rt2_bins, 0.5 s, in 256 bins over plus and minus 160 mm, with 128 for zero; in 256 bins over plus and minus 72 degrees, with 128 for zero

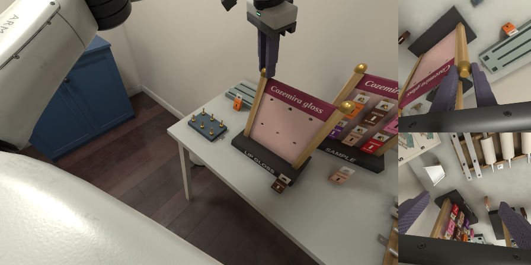R 507 -480 330, 29 19 -94, -70 71 -7, 128. L 629 83 303, 19 -20 -96, 73 68 0, 25. Base. Head 28 49. Camera 136 36 558, 58 31 -75, 47 -88 0

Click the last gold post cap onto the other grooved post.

0 128 128 128 128 128 128 0 128 127 139 128 128 128 254 128 128 128 128 128
